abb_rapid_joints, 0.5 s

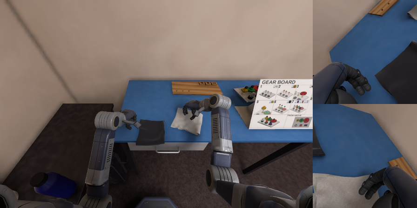R joints 11 31 -2 82 26 -84 -37, 573 -197 903, 1 2 -100, 84 55 2, 31, tips 15 23 125, 23 70 126, 6 70 125, -10 40 66, -21 39 59. L joints -3 14 -3 109 4 -82 -5, 497 138 920, 7 -1 -100, -97 21 -7, 30, tips 15 -24 124, 23 -69 125, 6 -70 125, -10 -41 66, -21 -39 59. Torso joints 615. Base. Head 0 46. Camera 114 0 1478, 70 0 -72, 0 -100 0
T_ROB_R: MoveAbsJ [10.7,31.5,-2.2,82.4,25.8,-83.9,-37.5], vmax, fine, tool0;
T_ROB_R: g_MoveTo 31.1;
T_ROB_R: Set_thumb [14.9,23.5,124.9];
T_ROB_R: Set_index [23.4,69.6,125.6];
T_ROB_R: Set_middle [6.3,69.6,125.1];
T_ROB_R: Set_ring [-9.6,40.5,65.6];
T_ROB_R: Set_little [-21.2,38.9,59.4];
T_ROB_L: MoveAbsJ [-3.1,14.1,-3.2,108.9,4.4,-82.1,-4.8], vmax, fine, tool0;
T_ROB_L: g_MoveTo 30.2;
T_ROB_L: Set_thumb [14.7,-24.4,123.9];
T_ROB_L: Set_index [23.3,-69.4,125.5];
T_ROB_L: Set_middle [6.4,-69.9,125.1];
T_ROB_L: Set_ring [-9.9,-40.5,65.7];
T_ROB_L: Set_little [-21.4,-39.0,59.5];
Set_torso [615.4];
Set_base [0.0,0.0,0.0];
Set_head [0.1,45.8];

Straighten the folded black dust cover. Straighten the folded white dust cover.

T_ROB_R: MoveAbsJ [5.7,27.5,-2.2,88.5,10.5,-78.8,-13.8], vmax, fine, tool0;
T_ROB_R: g_MoveTo 31.0;
T_ROB_R: Set_thumb [14.7,23.6,124.9];
T_ROB_R: Set_index [24.2,70.4,125.6];
T_ROB_R: Set_middle [6.3,69.7,125.5];
T_ROB_R: Set_ring [-9.6,40.6,65.2];
T_ROB_R: Set_little [-20.9,38.9,59.3];
T_ROB_L: g_MoveTo 30.4;
T_ROB_L: Set_thumb [14.8,-24.7,123.9];
T_ROB_L: Set_index [23.3,-69.0,125.5];
T_ROB_L: Set_middle [6.4,-69.5,125.0];
T_ROB_L: Set_ring [-9.9,-40.7,65.0];
T_ROB_L: Set_little [-21.1,-39.0,59.5];
